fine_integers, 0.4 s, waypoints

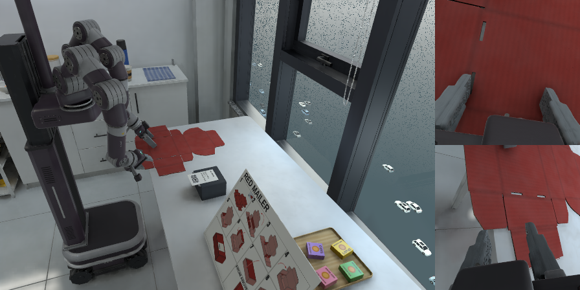R 284 -251 58, 50 60 -63, 78 0 62, 46. L 348 -1 20, 54 0 -84, 2 -100 1, 90. Base. Camera 226 -1389 838, 29 80 -53, 94 -33 1
28426,-25085,5783,17478,22092,13426,4552,34820,-96,2031,30119,293,8905,9015,0,0,0

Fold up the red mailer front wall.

27677,-22700,5283,17566,22071,13384,4552,35763,-429,3531,29510,180,7274,9000,-33,-29,2
